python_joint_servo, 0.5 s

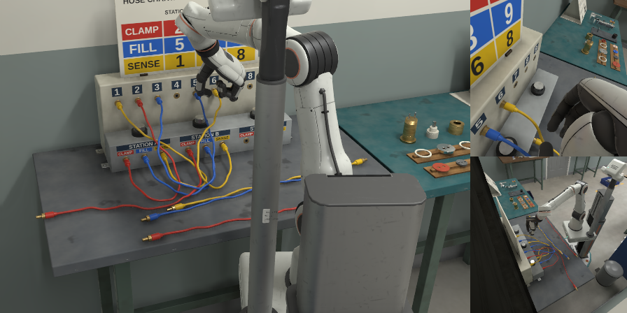R joints -34 11 88 -57 91 94, 605 242 208, 23 27 -93, 29 -94 -20, 8, tips 25 45 155, 25 88 157, 9 62 105, -14 57 94, -30 56 85. Torso joints 451. Base. Camera -1028 272 926, 87 -5 -49, -5 -100 2
arm.servo_j([-0.598, 0.192, 1.540, -0.993, 1.587, 1.635])
arm.gripper.move(0.008)
arm.move_thumb(0.025, 0.045, 0.155)
arm.move_index(0.025, 0.088, 0.157)
arm.move_middle(0.009, 0.062, 0.105)
arm.move_ring(-0.014, 0.057, 0.094)
arm.move_little(-0.030, 0.056, 0.085)
torso.move(0.451)
base.move(0.000, 0.000, 0.000)

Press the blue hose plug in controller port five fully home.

arm.servo_j([-0.650, 0.430, 1.273, -1.195, 1.737, 1.574])
arm.move_thumb(0.025, 0.046, 0.155)
